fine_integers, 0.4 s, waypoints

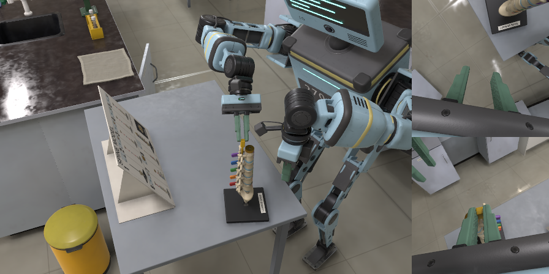R 570 57 304, 46 63 -62, 81 -58 0, 10. L 561 227 301, 0 -1 -100, -89 -45 0, 35. Base. Camera 1137 655 1057, -44 -60 -67, -80 61 -2
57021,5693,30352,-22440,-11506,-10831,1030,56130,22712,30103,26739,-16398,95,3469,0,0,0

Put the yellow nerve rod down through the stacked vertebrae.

57291,5653,29522,-22443,-11505,-10827,38,56136,22705,30084,26738,-16398,90,3469,1,3,0
